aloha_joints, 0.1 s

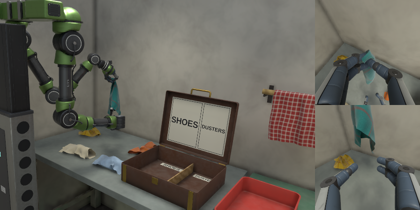R joints 12 -9 92 79 -88 2, 517 -102 988, 78 58 -24, 60 -80 1, 44, tips 0 -31 146, 12 30 147, -12 30 147. L joints -31 21 118 -4 -81 125, 620 1 1238, 66 28 -70, 39 -92 0, 0, tips 0 5 143, 12 -8 146, -12 -4 144. Torso joints 756. Base. Camera -783 -1378 1532, 80 56 -23, 58 -81 5
[-0.538, 0.364, 2.060, -0.063, -1.417, 2.183, 0.00, 0.000, 0.005, 0.143, 0.012, -0.008, 0.146, -0.012, -0.004, 0.144, 0.215, -0.165, 1.612, 1.384, -1.544, 0.028, 0.35, 0.000, -0.031, 0.146, 0.012, 0.030, 0.147, -0.012, 0.030, 0.147, 0.756, 0.000, 0.000, 0.000]

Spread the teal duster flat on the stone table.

[-0.604, 0.401, 2.032, -0.251, -1.451, 2.317, 0.00, 0.000, -0.001, 0.140, 0.012, -0.001, 0.143, -0.012, -0.001, 0.143, 0.216, -0.157, 1.590, 1.393, -1.552, 0.014, 0.35, 0.000, -0.031, 0.146, 0.012, 0.030, 0.147, -0.012, 0.030, 0.147, 0.756, 0.000, 0.000, 0.000]
